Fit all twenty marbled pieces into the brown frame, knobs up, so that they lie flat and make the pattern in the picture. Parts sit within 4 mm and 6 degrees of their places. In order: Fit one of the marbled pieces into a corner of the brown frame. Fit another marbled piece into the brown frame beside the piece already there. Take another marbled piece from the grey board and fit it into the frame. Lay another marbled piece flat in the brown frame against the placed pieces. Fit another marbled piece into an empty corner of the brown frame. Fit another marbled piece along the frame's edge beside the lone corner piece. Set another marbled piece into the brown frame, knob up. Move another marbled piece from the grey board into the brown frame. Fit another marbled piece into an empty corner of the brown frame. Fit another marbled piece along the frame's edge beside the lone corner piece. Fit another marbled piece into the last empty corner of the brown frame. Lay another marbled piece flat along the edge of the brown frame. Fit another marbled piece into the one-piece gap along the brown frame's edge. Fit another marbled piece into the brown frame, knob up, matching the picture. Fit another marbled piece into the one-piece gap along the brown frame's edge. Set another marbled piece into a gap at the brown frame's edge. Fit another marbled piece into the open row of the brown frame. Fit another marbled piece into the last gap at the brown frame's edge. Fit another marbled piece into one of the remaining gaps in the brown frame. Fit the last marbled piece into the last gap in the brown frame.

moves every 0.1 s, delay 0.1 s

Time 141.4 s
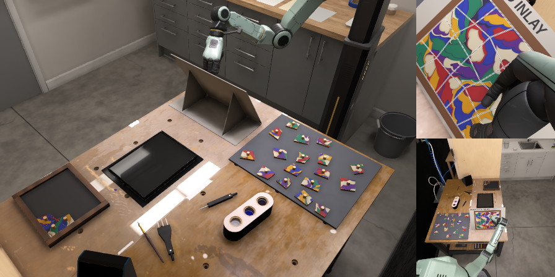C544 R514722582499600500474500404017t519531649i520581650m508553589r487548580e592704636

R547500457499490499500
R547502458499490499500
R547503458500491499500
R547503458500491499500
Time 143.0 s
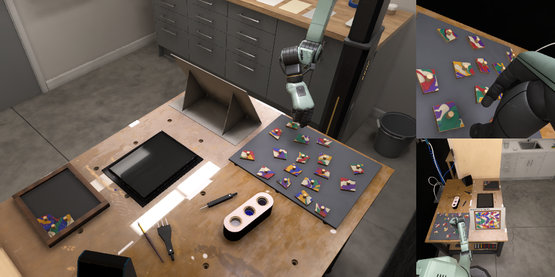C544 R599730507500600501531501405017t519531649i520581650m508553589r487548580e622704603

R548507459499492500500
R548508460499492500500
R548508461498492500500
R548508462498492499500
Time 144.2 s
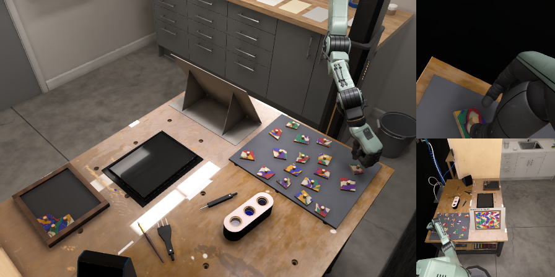C544 R648744468500600501557501418017t519531649i520581650m508553589r487548580e637683575

hold
R499505499499500500500t500502500i500499500
R499511499t500506500i501496500
R499512499
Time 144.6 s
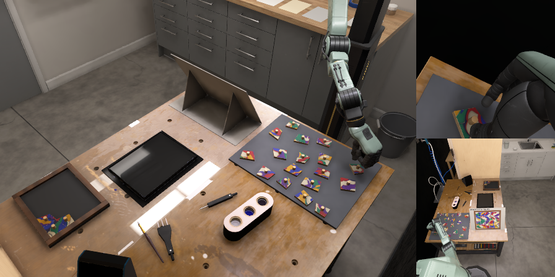C544 R647746468500600500557500418016t519532649i520581650m508553589r487548580e637683575

R500510500t500505500i500495500
R500507500t500505500i500496500
R500505501t500505500i500496500
R500502500t500505500i501495500
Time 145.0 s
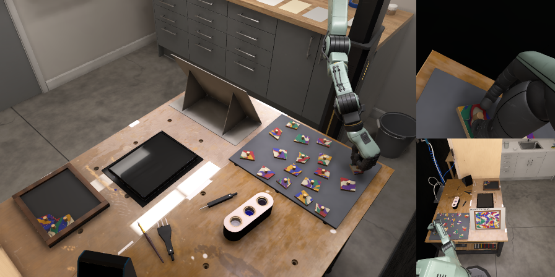C544 R647750468500600500557500418006t520539649i521575650m508553589r487548580e637683575

Rt500505500i501495500
Rt500505500i501495500
Rt499505500i500495500
Rt500502499i500498499r500500499
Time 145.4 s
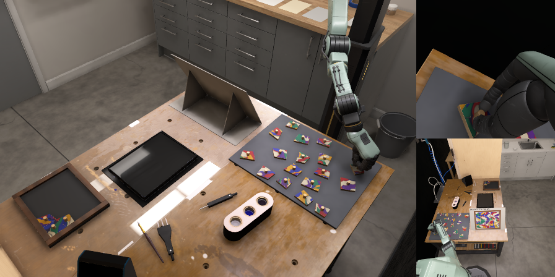C544 R647750468500600500557500418000t520543649i522571651m508553589r487548580e637683575

R500499500i500499499m500500498r500500498
R500495500
R500489500m500500498r500500498
R500482501
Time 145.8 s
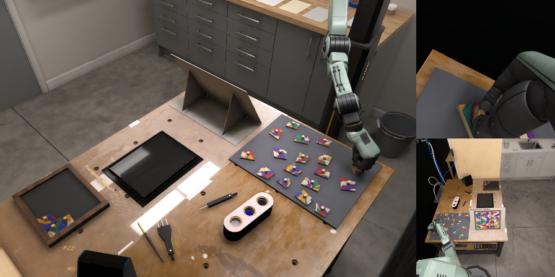C544 R647748468500600500557500418000t519543649i521571650m508553587r487548578e637683575

R500477501
R500484500
hold
hold
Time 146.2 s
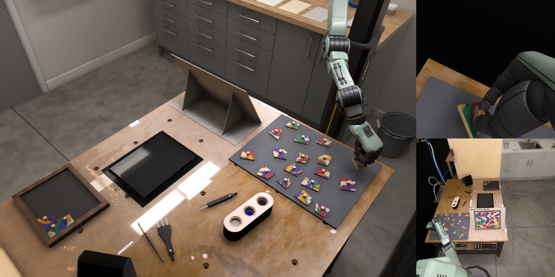C544 R647741468500600500557500418000t519543649i521571650m508553587r487548577e637684576

hold
hold
hold
R501499500
hold
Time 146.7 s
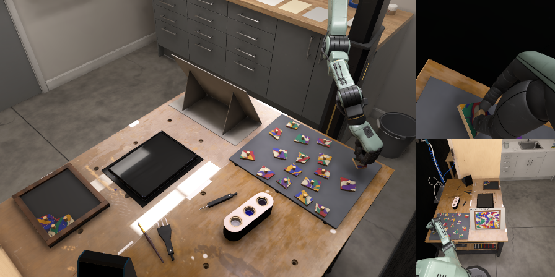C544 R647741468500600500557500418000t519543649i521571650m508553587r487548577e637683576

hold
hold
R494495505500502500500
R487489510500504500500
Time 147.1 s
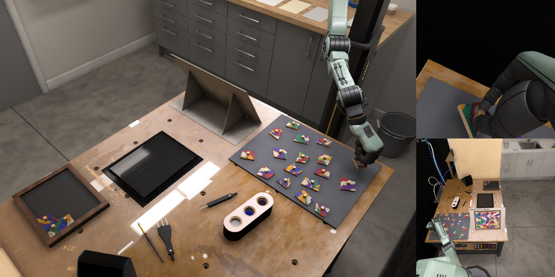C544 R647740469500600500556500417000t519543649i521571650m508553587r487548577e637684577

R479488517500507500500
R471488524500509500500
R462489530501511500500
R456489533501514500500
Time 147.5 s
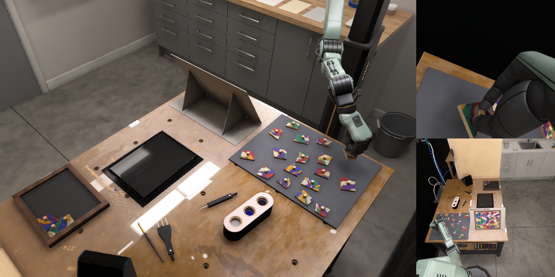C544 R634735479500600499544499410000t519543649i521571650m508553587r487548577e633695587

R454489536501515500500
R453490538501515500500
R452490538501516500500
R451491538501516500500
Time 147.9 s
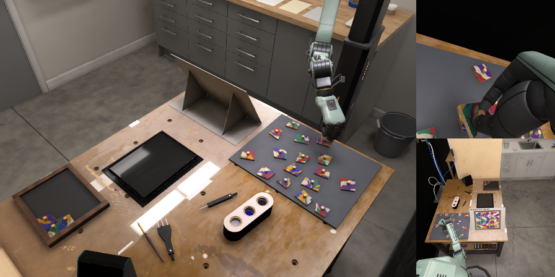C544 R613730495500600499521499402000t519543649i521571650m508553587r487548577e628704600

R451492539501516500500
R451492539501516500500
R452492539502516500500
R452493539502517500500
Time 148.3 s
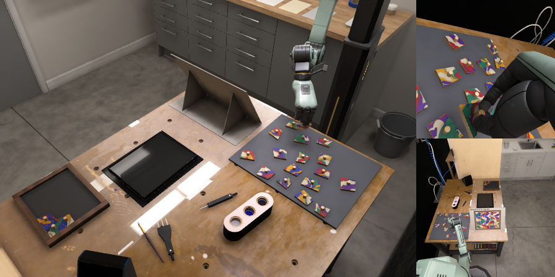C544 R592726513500600499496499400000t519543649i521571650m508553587r487548577e623709611

R452493539501517501500
R451494539501517501500
R451494539501517500500
R452495540501517500500
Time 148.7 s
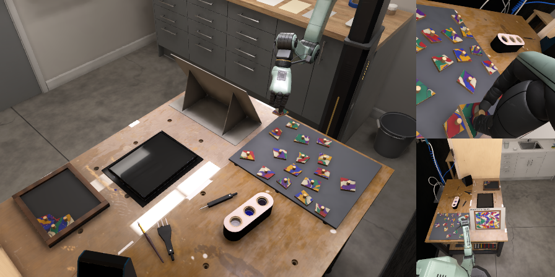C544 R570723530500600499470499405000t519543649i521571650m508553587r487548577e619711619

R452495540501517500500
R452495540501518500500
R451496540501518501500
R451497540501517501500
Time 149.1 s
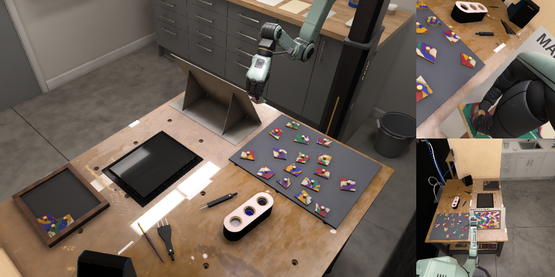C544 R549721548500600499446499416000t519543649i521571650m508553587r487548577e614711625

R452498540501517500500
R452498540501517500500
R452499540501517501500
R453499540501517501500
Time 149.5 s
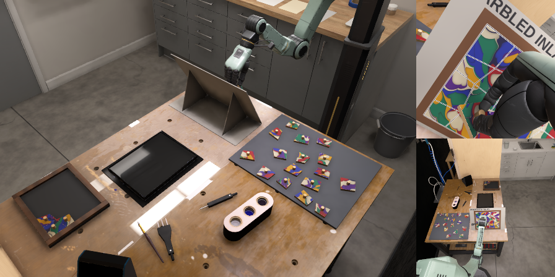C544 R528720566501600499426500433000t519543649i521571650m508553587r487548577e607710629

R453499540501517501500
R453501540500516501500
R453502541500516501500
R453501542501516501500
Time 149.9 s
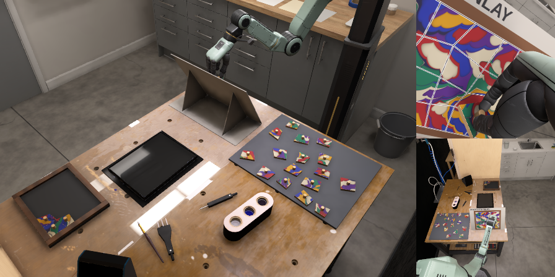C544 R507720584501600499411500454000t519543649i521571650m508553587r487548577e598707633

R453502542501516501500
R453503541500516501500
R454504541500516501500
R454504541501515501500
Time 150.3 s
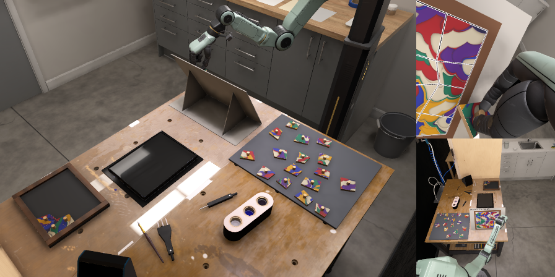C544 R486721603501600499403500476000t520543649i521571650m508553587r487548577e588701637

R454505542501515501500
R455505541501515501500
R464504534501512501500
R474503524500509501500
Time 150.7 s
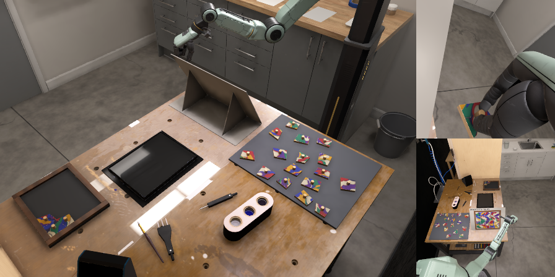C544 R467724620501600500400501497000t519543649i521571650m508553587r487548577e577693641

R486502512500505501500
R496500503
hold
R500500500
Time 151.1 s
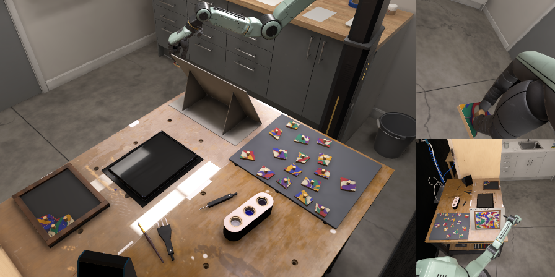C544 R464724623501600499400501502000t519543649i521571650m508553587r487548577e575691642

R500500500500500501500
hold
R500500500 B502500500
B508500499
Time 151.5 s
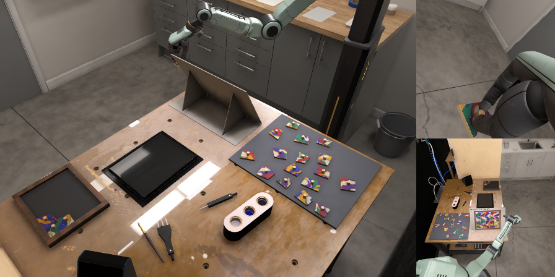C544 R463724623500600499400500502000t519543649i521571650m508553587r487548577e575691642

B517500497
B526500495
B534500494
B542500492
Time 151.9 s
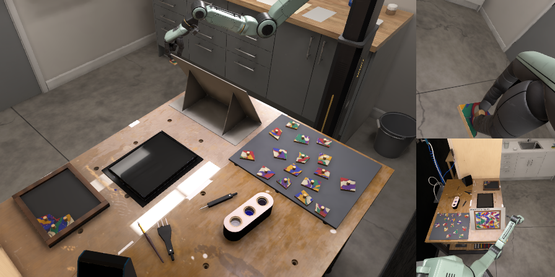C544 R454724632500600500400500503000t519543649i521571650m508553587r487548577e566691650

B548500491
B553499490
B557499489
B559499490
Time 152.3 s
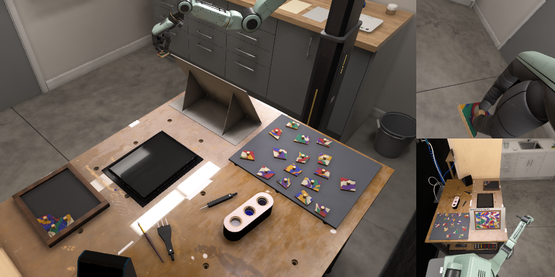C544 R435724653500600500400500506000t520543649i521571650m508553587r487548577e548691667

B559499490
B557499491
B554500492
B550500492
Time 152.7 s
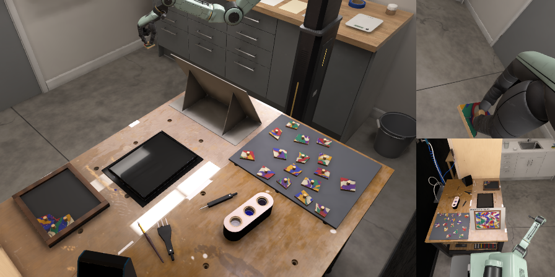C544 R415724675500600499400500509000t520543649i521571650m508553587r487548577e528691686

B544500491
B537500492
B529500494
B521500496
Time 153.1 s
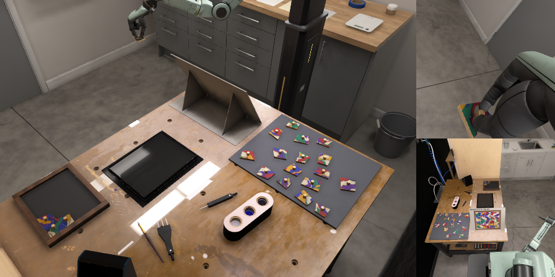C544 R402724691500600499401500511000t520543649i521571650m508553587r487548577e515691699

B511500498
B504500500
B503500503
B505500506
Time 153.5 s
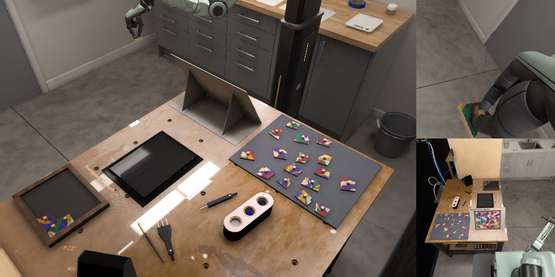C544 R400724693500600499401500511000t520543649i521571650m508553587r487548577e512691701

B508500509
B512500512
B516500515
B519500518
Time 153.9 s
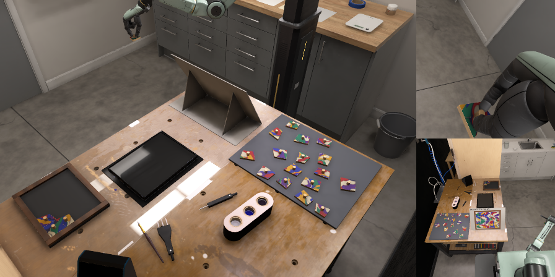C544 R396724689500600499400500508000t520543649i521571650m508553587r487548577e508691701

B522500521
R500500499 B525500524
B528501527
B531501531
